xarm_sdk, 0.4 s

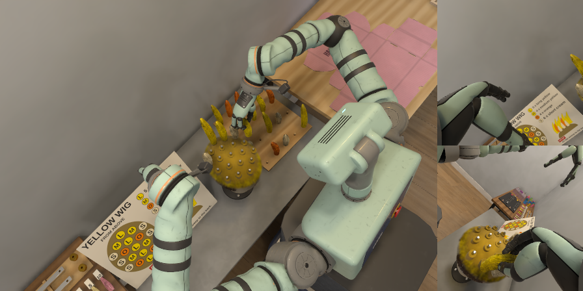R 415 -24 383, -5 0 -100, 14 99 0, 12, tips 13 28 104, 20 52 104, 5 54 105. L 419 275 540, 0 0 -100, -100 0 0, 81, tips 13 10 103, 18 -89 104, 3 -90 105. Base. Camera 93 340 1302, 34 -26 -91, -78 -61 -12
right.set_servo_cartesian([415.0, -24.2, 382.9, -179.8, -2.6, 172.2])
right.set_gripper_position(125)
right.move_thumb(13.3, 28.5, 103.6)
right.move_index(20.0, 51.9, 104.2)
right.move_middle(5.5, 53.9, 105.0)
left.set_servo_cartesian([419.2, 275.1, 539.9, 180.0, 0.0, -89.9])
left.set_gripper_position(850)
left.move_thumb(12.7, 10.3, 103.3)
left.move_index(17.8, -89.0, 104.3)
left.move_middle(3.4, -89.5, 105.2)
base.move(0.0, 0.0, 0.0)

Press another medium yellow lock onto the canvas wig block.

right.set_servo_cartesian([450.8, 60.7, 401.8, -180.2, -3.0, 176.7])
right.set_gripper_position(0)
right.move_thumb(14.3, 48.7, 95.0)
right.move_index(18.9, 44.9, 101.5)
right.move_middle(4.8, 41.4, 99.1)
left.set_servo_cartesian([419.1, 275.8, 539.7, 180.0, 0.0, -90.0])
